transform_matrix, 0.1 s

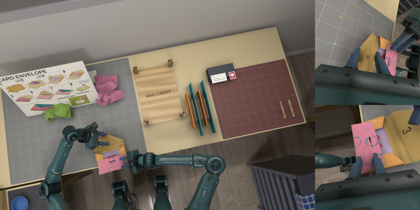R 364 34 834, 0 71 -70, 100 7 7, 30. L 497 103 864, -20 -60 -78, -94 -10 32, 40. Base. Camera 440 -162 2092, 16 -2 -99, -15 -99 0
right matrix: -0.098 0.995 -0.003 0.364 0.698 0.071 0.712 0.034 0.709 0.068 -0.702 0.834; gripper: 0.030
left matrix: 0.272 -0.941 -0.203 0.497 -0.796 -0.102 -0.596 0.103 0.541 0.323 -0.777 0.864; gripper: 0.040
base: 0.000 0.000 0.000

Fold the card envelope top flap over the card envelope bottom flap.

right matrix: -0.015 0.996 -0.086 0.366 0.711 0.071 0.699 0.034 0.703 -0.050 -0.710 0.829
left matrix: 0.218 -0.968 -0.125 0.477 -0.803 -0.105 -0.587 0.101 0.555 0.228 -0.800 0.873
